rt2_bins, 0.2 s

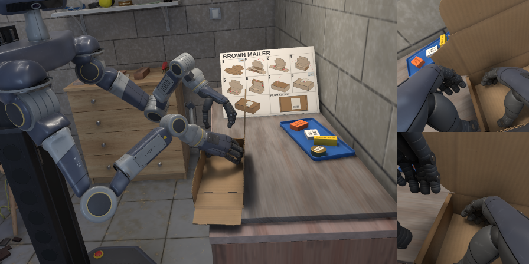R 564 2 867, 14 53 -83, 98 -18 5, 86, tips 10 -7 122, 21 93 125, 4 94 125, -13 94 121, -28 95 107. L 549 54 953, -2 -26 -97, -100 -1 3, 61, tips 15 -9 125, 21 -85 126, 4 -85 126, -12 -86 122, -28 -88 109. Base. Camera 570 -969 1390, -8 91 -41, 99 5 -9

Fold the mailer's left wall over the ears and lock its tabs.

0 123 105 145 128 128 128 44 131 131 129 128 128 128 128 128 129 128 128 128 128 128 128 127 126 131 128 127 117 90 128 128 128 128 128 128 128 128 128 128 128 128 128 128 128 128 128 128
